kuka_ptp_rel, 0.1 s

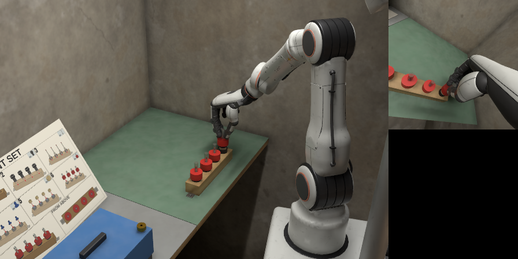R joints 60 6 124 49 28 -88, 407 -412 121, 5 -4 -100, 89 -46 6, 2, tips 21 53 177, 34 77 178, 9 76 178, -15 59 83, -31 58 75. Torso joints 568. Base. Camera 115 1012 959, 24 -84 -49, -96 -27 -1

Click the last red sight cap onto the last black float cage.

PTP_REL {A1 -0.06, A2 0.17, A3 0.13, A4 0.62, A5 -0.23, A6 -0.51}
GRIP(0.4)
